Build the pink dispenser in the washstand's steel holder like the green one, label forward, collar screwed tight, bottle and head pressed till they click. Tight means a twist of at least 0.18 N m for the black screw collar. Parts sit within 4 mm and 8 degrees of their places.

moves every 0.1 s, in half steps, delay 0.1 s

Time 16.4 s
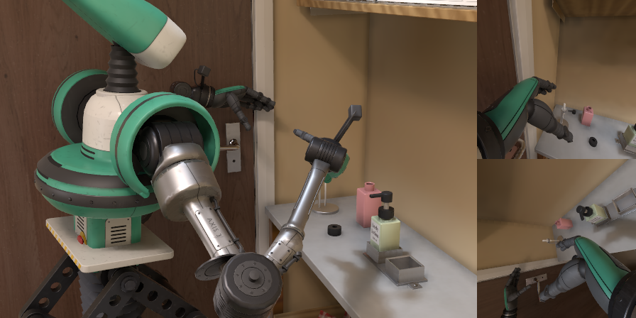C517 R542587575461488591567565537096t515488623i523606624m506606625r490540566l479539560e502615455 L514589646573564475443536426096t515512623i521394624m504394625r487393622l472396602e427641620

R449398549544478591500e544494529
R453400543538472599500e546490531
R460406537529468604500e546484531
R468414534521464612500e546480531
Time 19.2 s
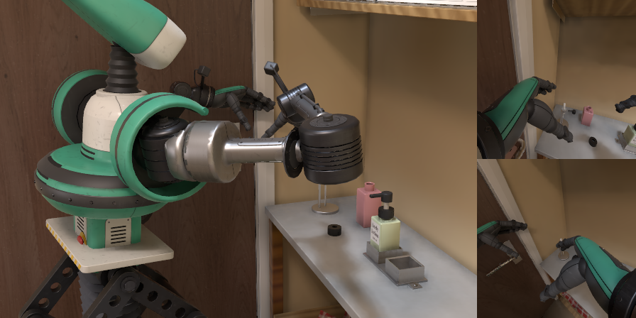C517 R527589604455568558576495565096t515488623i523606624m506606625r490540566l479539560e537565475 L514589646573564474443536426096t515512623i521394624m504394625r487393622l472396602e427641620

R500504496
hold
R500498500500500500500
hold
hold
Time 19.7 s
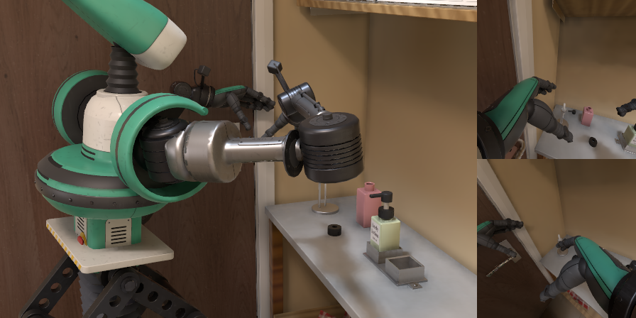C517 R527590603453567558578500563096t515488623i523606624m506606625r490540566l479539560e537564475 L514589646573564474443536426096t515512623i521394624m504394625r487393622l472396602e427641621

B502499500
B508496500
B517491500
B526487500
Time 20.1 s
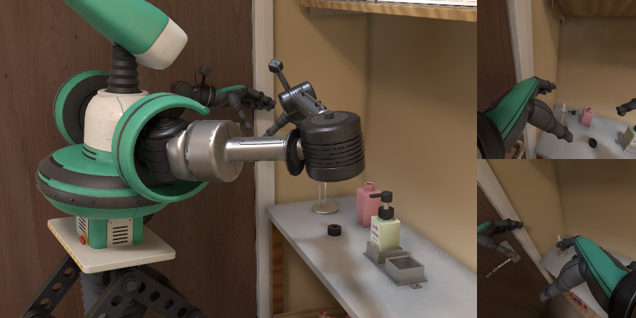C517 R528590603454567558578500563096t515488623i523606624m506606625r490540566l479539560e538564475 L515588646573564474443536426096t515512623i521394624m504394625r487393622l472396602e429641621

B532484500
R508504501 B534483500
B532484500
B528486500
